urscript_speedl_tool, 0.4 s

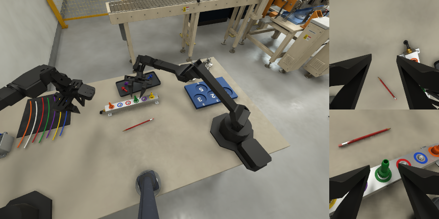R -159 598 505, -17 61 -78, -99 -13 11, 43. L -368 503 355, 1 100 1, 14 -1 99, 38. Camera 657, 0 82 57, 100 0 0

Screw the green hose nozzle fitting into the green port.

speedl(in_tool([0.054, 0.011, -0.031, 0.19, -0.33, -1.69]), a=5) # right
rq_move(90) # right
speedl(in_tool([0.000, 0.000, 0.000, 0.00, 0.00, 0.00]), a=5) # left
rq_move(109) # left
